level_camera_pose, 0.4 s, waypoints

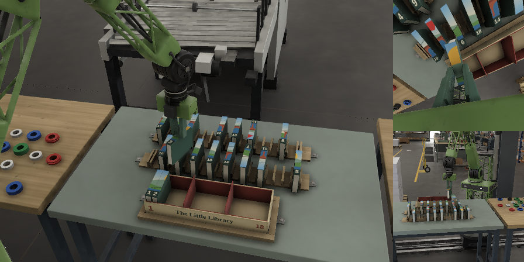R -93 748 952, -2 100 -4, 85 0 -52, 18. Base. Camera 933, -3 61 79, 100 6 0
R477687488498600496585500448018 B500500500

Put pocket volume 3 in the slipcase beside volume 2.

R468688468498600493596500471009
